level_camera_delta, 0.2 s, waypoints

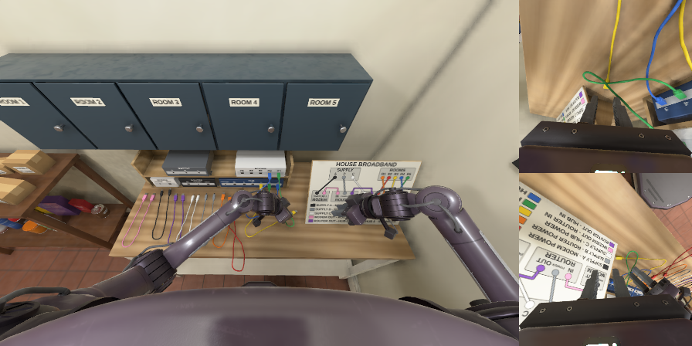R 287 586 282, -31 88 36, -76 0 -66, 25. L 116 682 327, 49 83 28, -49 0 87, 28. Base. Head 0 52. Camera 769, 0 79 61, 100 0 0

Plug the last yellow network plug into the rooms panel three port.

R519499494498494499500 L518504508501501499500 B500500500
